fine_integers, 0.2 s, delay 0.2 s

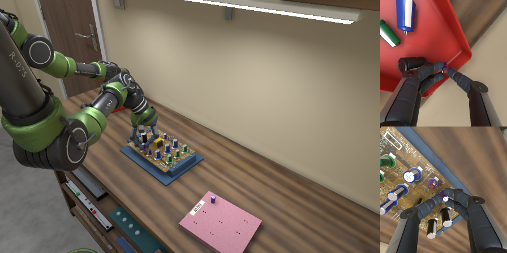R 467 -12 844, -7 5 -100, -77 64 9, 2, tips 0 -11 145, 12 9 147, -12 9 146. L 722 398 817, 45 7 -89, 75 51 42, 4, tips 0 14 146, 12 -8 146, -12 -6 145. Base. Camera 38 -633 1415, 61 56 -56, 68 -73 1
46705,-1191,84395,13170,-28044,-1209,240,0,-1063,14493,1151,895,14652,-1152,880,14628,72151,39777,81740,13275,23964,4105,398,0,1383,14623,1152,-840,14609,-1151,-609,14545,0,0,0

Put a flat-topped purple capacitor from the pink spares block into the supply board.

46734,-1170,84370,13166,-28033,-1199,10,0,-671,14344,1151,499,14504,-1151,738,14574,71622,39726,81240,13248,23978,4108,0,0,654,14330,1152,-1064,14603,-1151,-620,14541,10,-5,4
